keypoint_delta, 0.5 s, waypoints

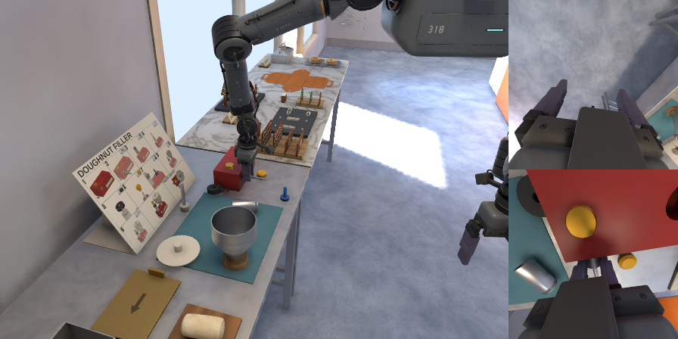R -20 773 1160, 2 100 0, 30 -1 95, 26. L 474 557 543, 0 100 0, -100 0 5, 94. Base. Camera 827, 0 54 84, 100 0 0

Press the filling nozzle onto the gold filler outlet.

R498501500497499487506499513 L500500500 B500500500
